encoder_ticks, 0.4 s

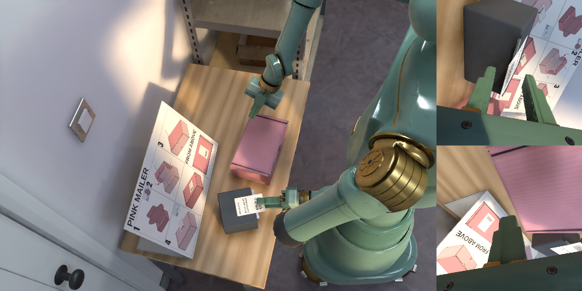R joints 92 4 -147 84 40 -11 44, 467 -7 916, 26 43 -87, -96 1 -28, 0. L joints 35 23 -124 81 21 -134 109, 321 230 830, 89 37 -26, 21 16 96, 35. Torso joints 477. Base. Camera 87 633 2153, 31 -35 -88, -88 -47 -12
3096,2091,376,3006,2508,1924,2547,0,2449,2305,633,2971,2289,518,3284,35,477,0,0,2048

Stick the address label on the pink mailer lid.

3096,2090,376,3006,2508,1924,2547,0,2453,2307,628,2975,2285,522,3282,21,477,0,0,2048
